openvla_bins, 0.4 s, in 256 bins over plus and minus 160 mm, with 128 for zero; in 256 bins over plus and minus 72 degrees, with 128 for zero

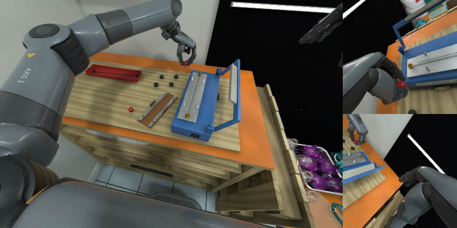R 389 -166 328, 0 61 80, -7 -79 61, 96, tips 17 -13 122, 29 106 123, 6 107 125, -18 107 121. L 68 -248 620, 0 60 80, -99 13 -10, 12, tips 17 -32 123, 25 -62 124, 6 -60 124, -14 -42 56. Base. Camera 481, 0 -60 -80

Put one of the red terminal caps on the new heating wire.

128 128 128 128 128 128 255 128 128 128 128 128 128 128 128 128 128 128 128 179 145 122 128 134 137 0 128 128 128 128 128 128 128 128 128 128 128 128 128 128 128
